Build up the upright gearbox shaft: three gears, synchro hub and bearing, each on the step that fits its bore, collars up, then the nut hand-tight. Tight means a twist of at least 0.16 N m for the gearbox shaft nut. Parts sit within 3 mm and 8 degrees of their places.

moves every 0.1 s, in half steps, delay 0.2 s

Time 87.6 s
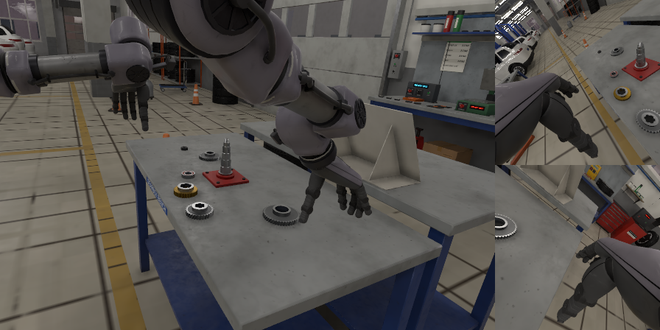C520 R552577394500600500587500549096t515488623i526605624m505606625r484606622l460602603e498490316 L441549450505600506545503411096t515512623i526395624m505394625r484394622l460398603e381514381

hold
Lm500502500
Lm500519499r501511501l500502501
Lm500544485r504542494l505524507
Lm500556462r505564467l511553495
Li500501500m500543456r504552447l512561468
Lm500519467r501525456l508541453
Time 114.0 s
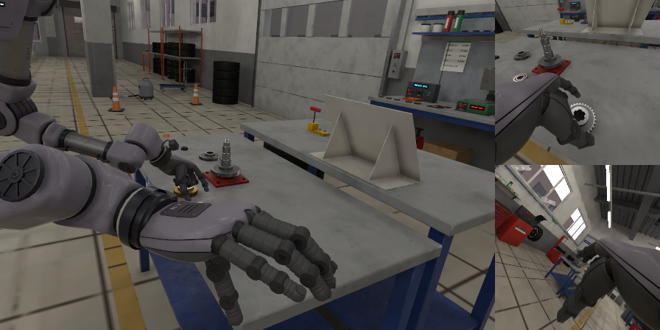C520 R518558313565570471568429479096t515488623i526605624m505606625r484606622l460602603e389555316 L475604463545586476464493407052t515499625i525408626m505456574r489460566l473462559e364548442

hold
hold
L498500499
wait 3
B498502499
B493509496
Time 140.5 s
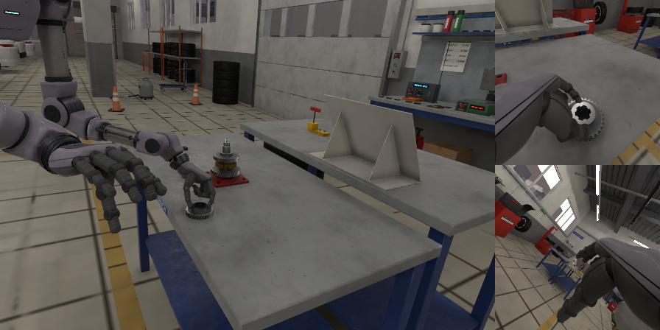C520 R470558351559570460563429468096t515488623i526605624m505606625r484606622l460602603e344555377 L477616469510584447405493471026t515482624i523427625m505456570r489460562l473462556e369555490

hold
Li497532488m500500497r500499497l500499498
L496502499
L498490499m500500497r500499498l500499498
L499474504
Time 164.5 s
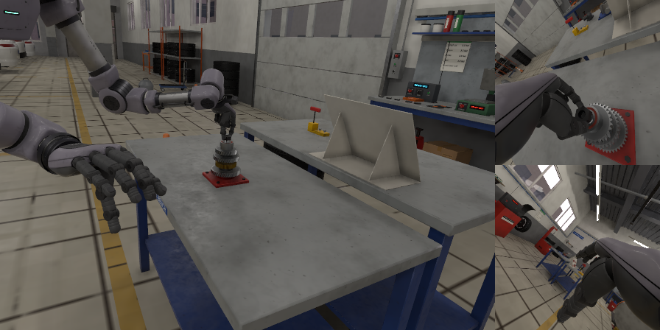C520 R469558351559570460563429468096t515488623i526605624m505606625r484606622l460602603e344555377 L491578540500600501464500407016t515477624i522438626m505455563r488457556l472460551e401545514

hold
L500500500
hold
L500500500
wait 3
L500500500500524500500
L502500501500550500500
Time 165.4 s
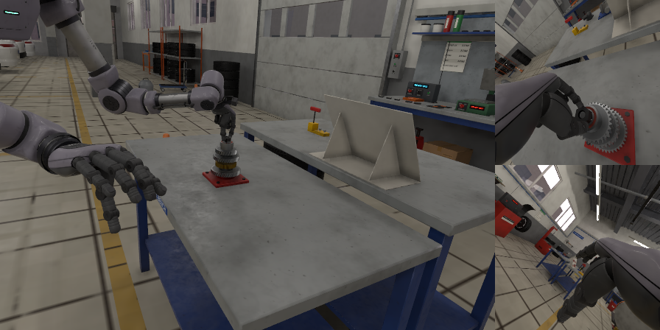C520 R469558351559570460563429468096t515488623i526605624m505606625r484606622l460602603e344555377 L491579540500600501464500407016t515477625i522438626m505455563r488457556l472460551e401545514

L502500501500574500500
L504500501500588500500
L504500501498594499500
L504500499498596501500
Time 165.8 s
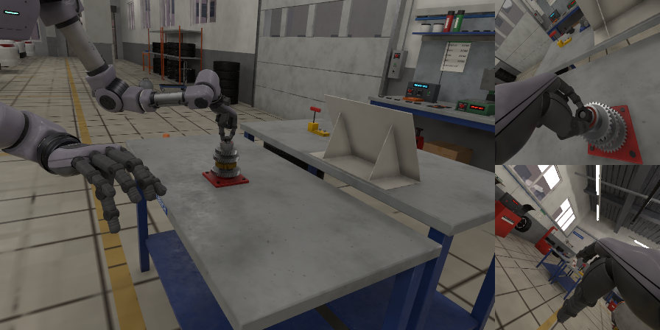C520 R469558351559570460563429468096t515488623i526605624m505606625r484606622l460602603e344555377 L492579540499600501438500422016t515477625i522438626m505455563r488457556l472460551e395545521

L502500499498596501500
L502500499498596499500
L502500499498596499500
L502500499498596499500
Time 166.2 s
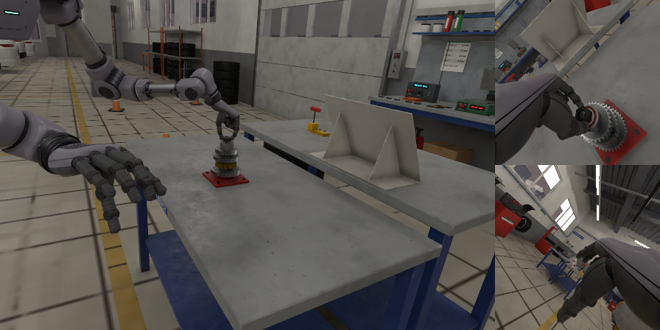C520 R469558351559570460563429468096t515488623i526605624m505606625r484606622l460602603e344555377 L492579539499600501402499478016t516477625i522438626m505455563r488457556l472460551e387536539

L502502499498594501500
L501500498498586501500
L500500500498558499500
L500500500
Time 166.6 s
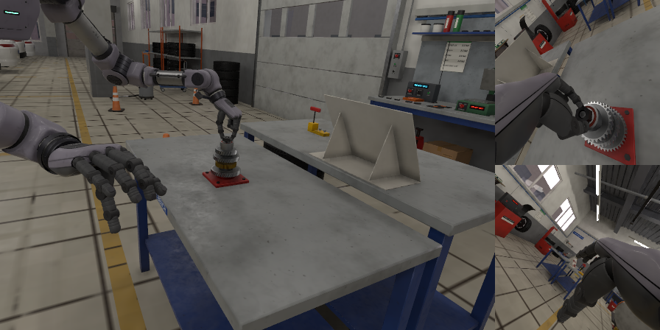C520 R469558351559570460563429468096t515488623i526605624m505606625r484606622l460602603e344555377 L493579539499600502411499545016t516477625i522438626m505455563r488457556l472460551e392526549

Lt501484496
hold
L499502504t500488497i499511496
L493506511500492500500t500496499i499504499
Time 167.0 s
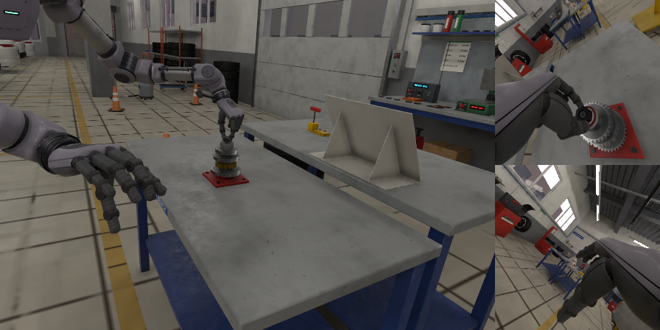C520 R469558351559570460563429468096t515488623i526605624m505606625r484606622l460602603e344555377 L493579538500600501425499566016t516477625i522438626m505455563r488457556l472460551e396524549

L488512515500482500500t500501500i500499500
L483512516500476500500
L481508510499476502500t501504500
L473504499501476502500t500503500i499505499
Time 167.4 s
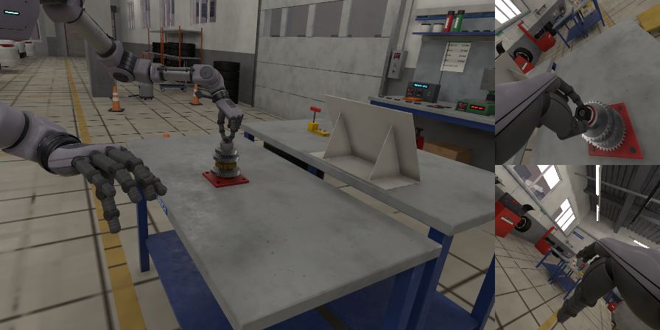C520 R470558350559570460563429468096t515488623i526605624m505606625r484606622l460602603e344555377 L493580539500600500422500563016t516475624i522435626m505455563r488457556l472460551e394524550

L465504493501476502500t500504500i499506498
L456506495502476501500t500506500i500503498m500501503r500501503l500501502
L457504505502476501500t499508500i500501497m500502507r500502506l501502505
L466502518500476500500t499508500i500499497m500502507r500502508l501503506
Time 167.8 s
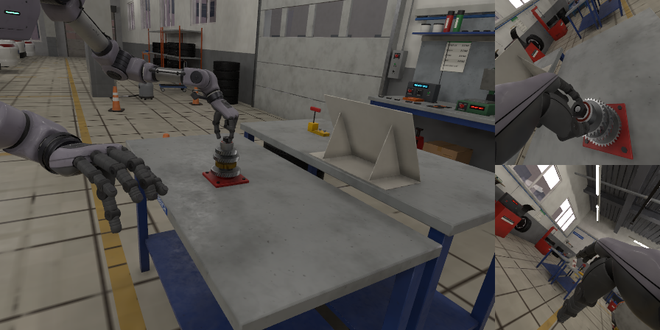C520 R470558350559570460563429468096t515488623i526605624m505606625r484606622l460602603e344555377 L488580539500600500411500547025t516479624i523424627m505455563r488457556l472460551e387522554

L476500527500476500500t499505500i500501498m500501507l501502506
L491498535502476501500t500501500m500500505r500501504
L506496541504476501500t500498500i500506500l500500503
L519496546504472501500i499508500r500500502
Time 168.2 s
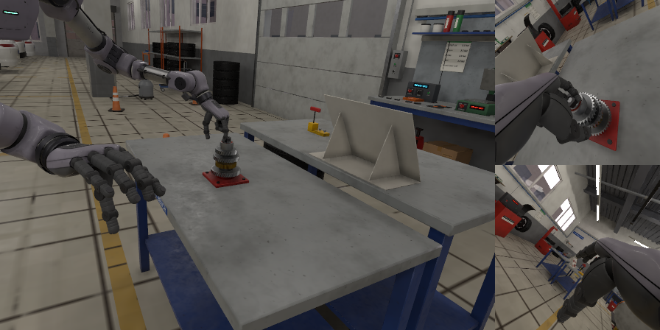C520 R469558350559570460563429468096t515488623i526605624m505606625r484606622l460602603e344555377 L481581539500600499405500532036t515488624i524417625m505457570r489460563l473463557e379517559

L530496551506468502500i499508500m500500501
L538498551508466502500
L541498548510464503500
L505490522502500499500i500498501 B500500500
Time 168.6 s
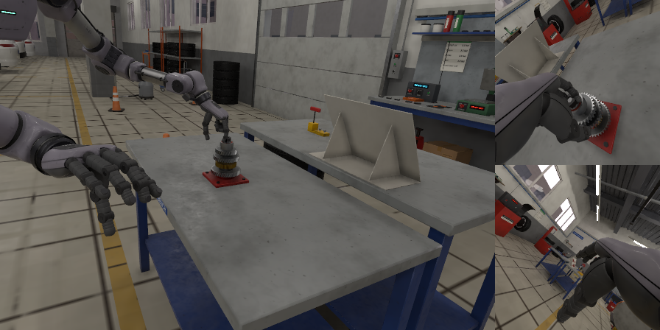C520 R468557348559570460563429468096t515488623i526605624m505606625r484606622l460602603e343555377 L482581538500600497402501520032t515486624i523422625m505457574r489460566l473463559e379519558

L495490526i501494502
L493494521i500502501
L498502508499492502500i499512500
Lt500501500i499515500
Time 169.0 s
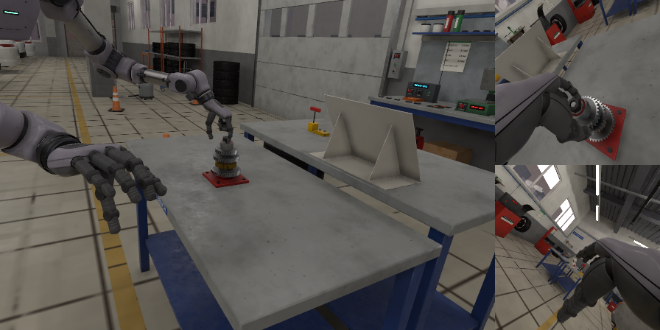C520 R470558351559570460563429468096t515488623i526605624m505606625r484606622l460602603e344555377 L485580539501600497402502520037t515486624i524411626m505457574r489460566l473463559e380522556

Li499516499
Li498518499
Li498520499
Li498521498
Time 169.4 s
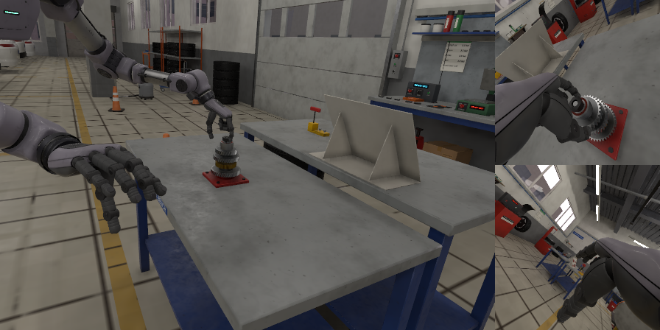C520 R470558350559570460563429468096t515488623i526605624m505606625r484606622l460602603e343555377 L485580539501600497402502518038t515486624i524411626m505457574r489460566l473463559e380522555

Li498522498
Li498522497
Li498523497
Li498523497
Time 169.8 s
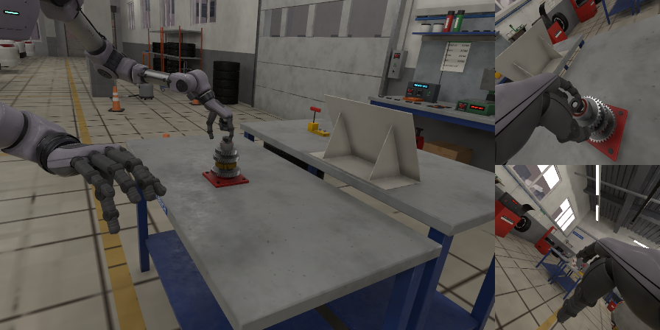C520 R470557350559570460563429468096t515488623i526605624m505606625r484606622l460602603e343555377 L485580538501600496402502517037t515487624i524414626m505457574r489460566l473463559e380522555

Li498524497
Li498524496
hold
Li498522496
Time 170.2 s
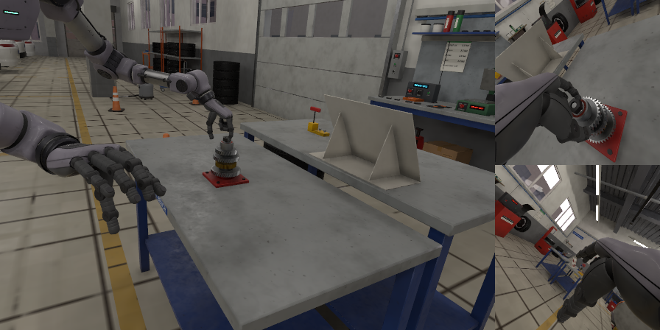C520 R470557350559570460563429468096t515488623i526605624m505606625r484606622l460602603e343555377 L486580538501600496402502518035t515487624i524418626m505457574r489460566l473463559e380522555

Li498522496
hold
L495500519
Li499514496
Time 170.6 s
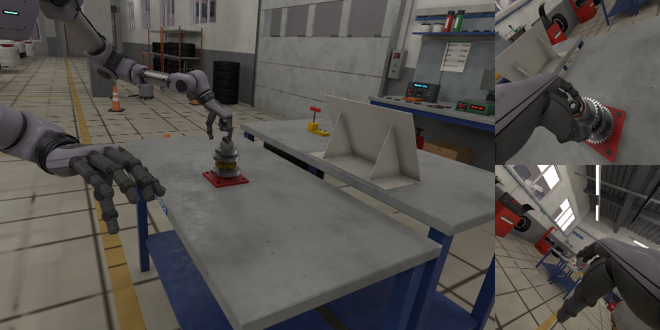C520 R469557349559570460563429468096t515488623i526605624m505606625r484606622l460602603e343555377 L485580537501600496402502518032t515487624i523423626m505457574r489460566l473463559e380522555

Li499509497
Li500501499
Li501490503
Li502484504
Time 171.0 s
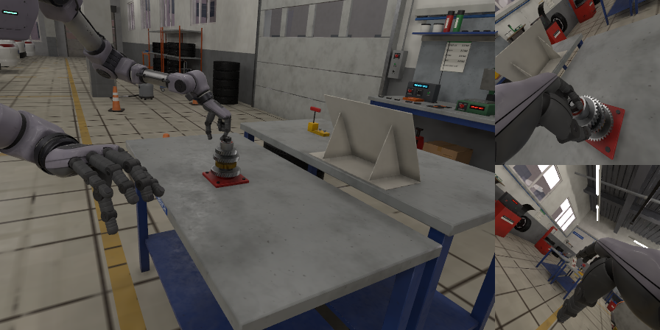C520 R469558350559570460563429468096t515488623i526605624m505606625r484606622l460602603e343555377 L484580538501600496402501518022t515487624i521443621m505457574r489460566l473463559e380521556

Li502479505
Li502475506
Li503471505
Li503467505
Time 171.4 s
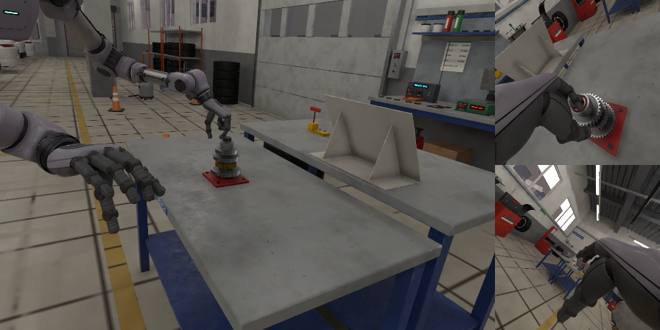C520 R469558351559570460563429468096t515488623i526605624m505606625r484606622l460602603e343555377 L484580540500600497401501517022t515487624i521443620m505457574r489460566l473463559e380521556

Li504463504
Li504460503
Li504456501
Li505453499
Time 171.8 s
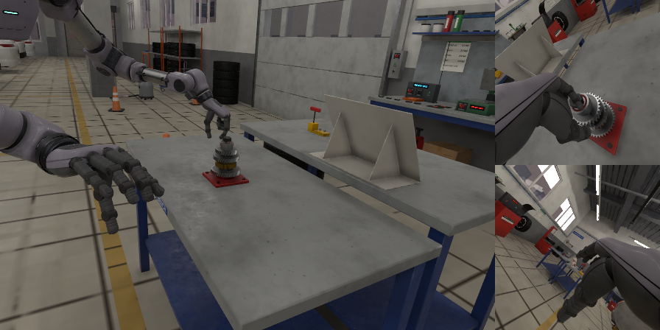C520 R469558351559571460563429468096t515488623i526605624m505606625r484606622l460602603e343555377 L483580540500600497401501517023t515487624i522440622m505457574r489460566l473463559e379520557

Li505450498
hold
hold
hold
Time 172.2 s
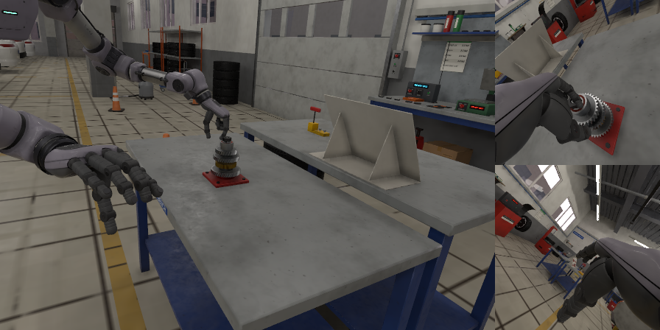C520 R468558350559571460563429468096t515488623i526605624m505606625r484606622l460602603e343555377 L482580539501600496402501518026t515487624i522436623m505457574r489460566l473463559e379520557

Li501495498
Li498523504
Li497528504
Li498523502
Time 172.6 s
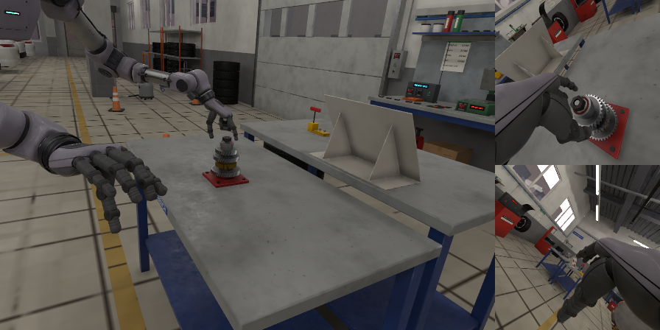C520 R470558350559570460563429467096t515488623i526605624m505606625r484606622l460602603e344555377 L485580540501600497402501517048t515487624i526391622m505457574r489460566l473463559e380521556

Li499515500
Li499515500
Li499517500
Li498519499
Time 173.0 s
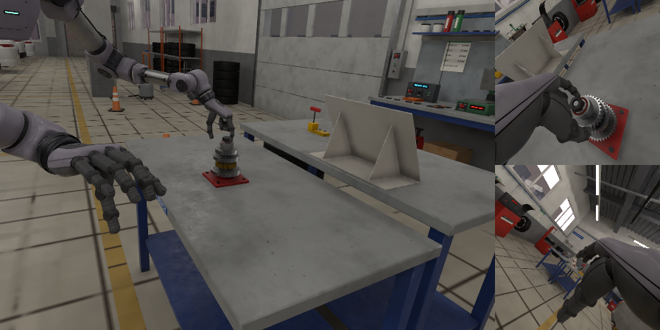C520 R470558350559570460563429468096t515488623i526605624m505606625r484606622l460602603e343555377 L485580539501600497401501517039t515487624i524410625m505457574r489460566l473463559e380522555

Li498520499
Li498520498
Li498521498
Li498522498
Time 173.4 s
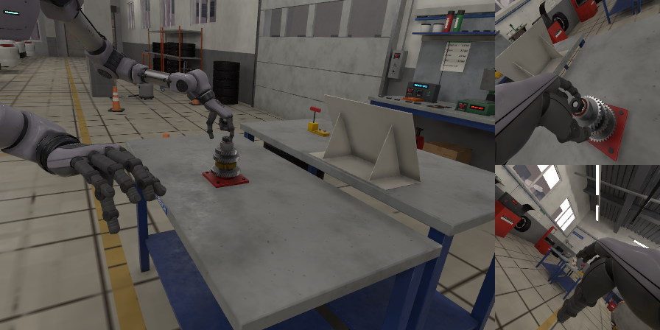C520 R470558350559570460563429468096t515488623i526605624m505606625r484606622l460602603e343555377 L485580539501600497401502517037t515487624i524413626m505457574r489460566l473463559e380522555

Li498523497
Li498523497
Li498523497
Li498523496
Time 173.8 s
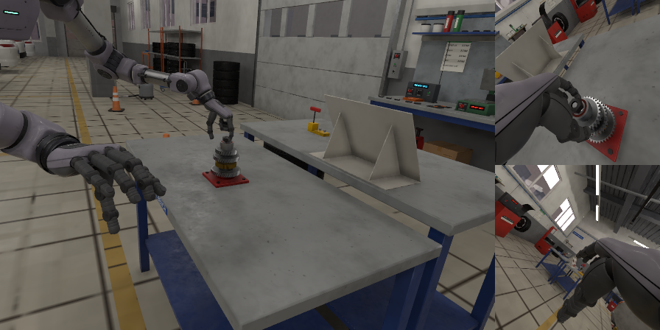C520 R470557350559570460563429468096t515488623i526605624m505606625r484606622l460602603e343555377 L486580538501600496402502517035t515487624i524416626m505457574r489460566l473463559e380522555

Li498523496
Li498523496
hold
Li498522496
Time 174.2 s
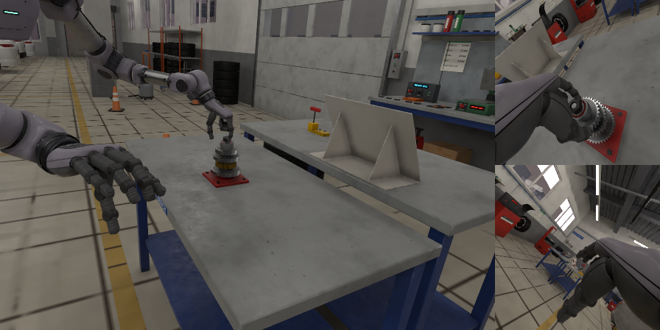C520 R470557350559570460563429468096t515488623i526605624m505606625r484606622l460602603e343555377 L486580538501600496402502518034t515487624i524419626m505457574r489460566l473463559e380522555

hold
hold
Li499516496
Li499511497
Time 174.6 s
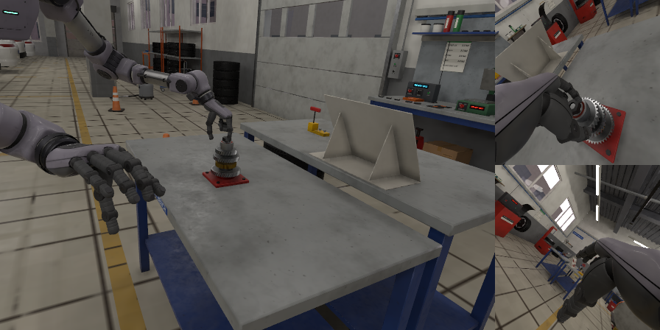C520 R469557349559570460563429468096t515488623i526605624m505606625r484606622l460602603e343555377 L485580537501600495402502518031t515487624i523425626m505457574r489460566l473463559e380522555

Li500504499
Li501494502
Li501487504
Li502481504
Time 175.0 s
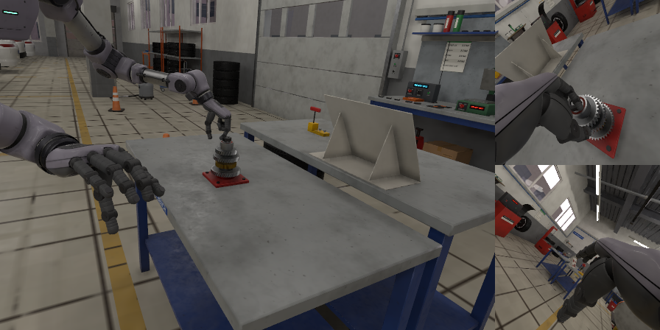C520 R469558350559570460563429468096t515488623i526605624m505606625r484606622l460602603e343555377 L484580539500600497402501518022t515487624i521444621m505457574r489460566l473463559e380521556

Li502477505
Li503472505
L506500500i503469504
L506496500i503465504
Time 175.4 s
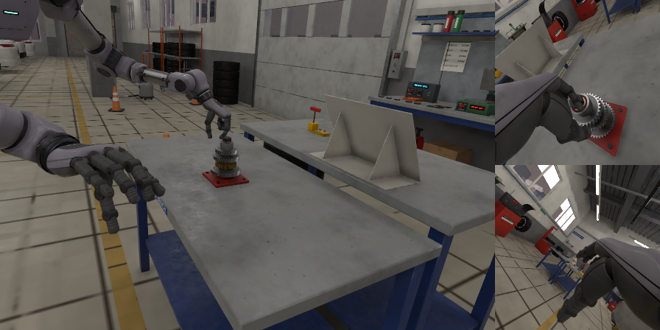C520 R469558351559570460563429468096t515488623i526605624m505606625r484606622l460602603e343555377 L484580540500600497401501517022t515487624i521443621m505457574r489460566l473463559e380521556

L509492498i504461503
L513488497i504459502
L515484498i504457500
L517480498i505455498
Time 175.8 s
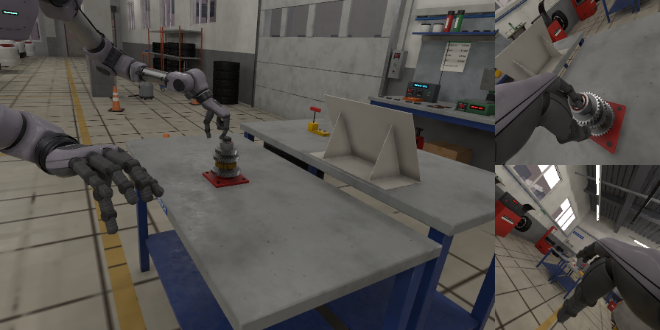C520 R468558350559571460563429468096t515488623i526605624m505606625r484606622l460602603e343555377 L483580540500600497401500517024t515487624i522438623m505457574r489460566l473463559e379520557

L520476501i505455497
L524476504i504457496
hold
L508494508i500501500
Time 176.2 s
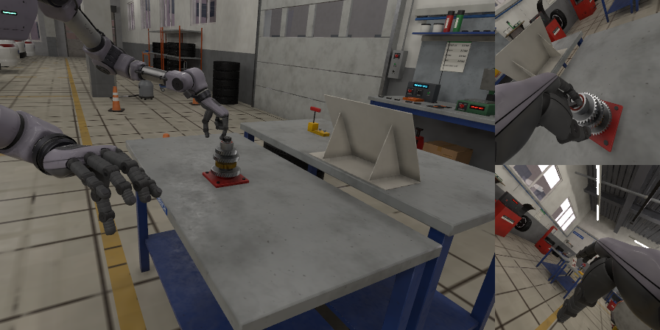C520 R468558350559571460563429468096t515488623i526605624m505606625r484606622l460602603e343555377 L481579538498600496402499517030t515487624i523428625m505457574r489460566l473463559e379518558

Li498524504
Li498527504
Li498519502
Li499509500
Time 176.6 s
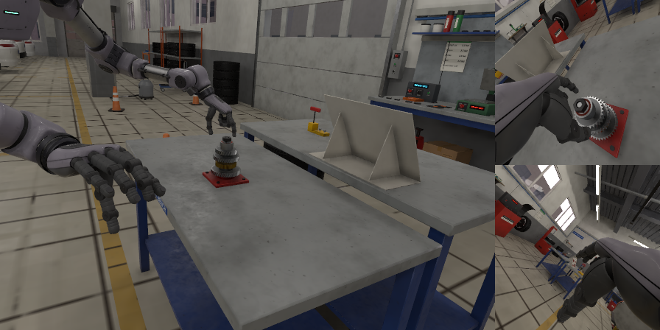C520 R469558350559570460563429468096t515488623i526605624m505606625r484606622l460602603e343555377 L484576539500600497401501517043t515487624i525401624m505457574r489460566l473463559e380518558

L499500502
hold
hold
hold
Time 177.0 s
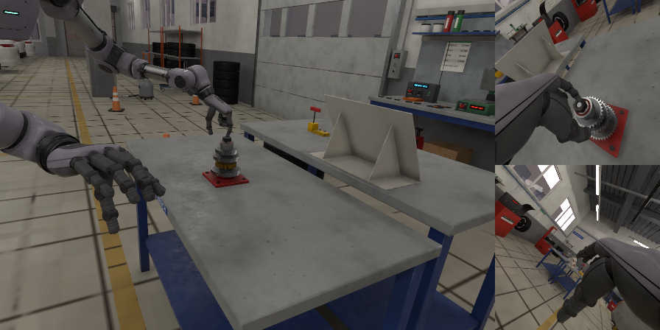C520 R469558350559570460563429468096t515488623i526605624m505606625r484606622l460602603e343555377 L485576540501600497401501517033t515487624i523421625m505457574r489460566l473463559e380517559

L500500500499462502500t500502500
L500500500499422502500t500499500i500503500
L499500498501398502500t500498500
L501500498501392502500t499500500i500501500
